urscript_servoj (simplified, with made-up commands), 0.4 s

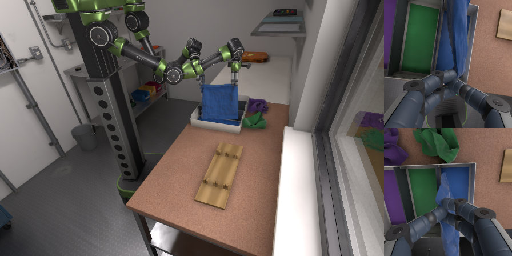R joints -12 50 64 37 -95 121, 720 -16 285, 0 0 -100, -17 -99 0, 0, tips 0 -10 142, 12 -1 145, -12 -2 144. L joints -14 13 122 45 -106 113, 515 32 273, 28 -12 -95, -16 -98 8, 0, tips 0 9 141, 12 3 145, -12 7 141. Torso joints 680. Base. Camera 665 -1181 768, -16 81 -57, 99 15 -6
right: servoj([-0.2126, 0.8661, 1.1180, 0.6429, -1.6581, 2.1170])
right: rq_move(255)
right: set_thumb([0.000, -0.010, 0.142])
right: set_index([0.012, -0.001, 0.145])
right: set_middle([-0.012, -0.002, 0.144])
left: servoj([-0.2383, 0.2315, 2.1279, 0.7856, -1.8585, 1.9786])
left: rq_move(255)
left: set_thumb([0.000, 0.009, 0.141])
left: set_index([0.012, 0.003, 0.145])
left: set_middle([-0.012, 0.007, 0.141])
set_torso([0.680])
set_base([0.000, 0.000, 0.0000])

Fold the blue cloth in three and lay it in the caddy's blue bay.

right: servoj([-0.2344, 0.8946, 1.0785, 0.6357, -1.6367, 2.1258])
right: set_thumb([0.000, 0.014, 0.128])
right: set_index([0.012, -0.021, 0.132])
right: set_middle([-0.012, -0.021, 0.132])
left: servoj([-0.2025, 0.2226, 2.1523, 0.8001, -1.8639, 1.9447])
left: set_thumb([0.000, -0.014, 0.128])
left: set_index([0.012, 0.024, 0.131])
left: set_middle([-0.012, 0.021, 0.133])
set_base([0.000, 0.000, -0.0003])
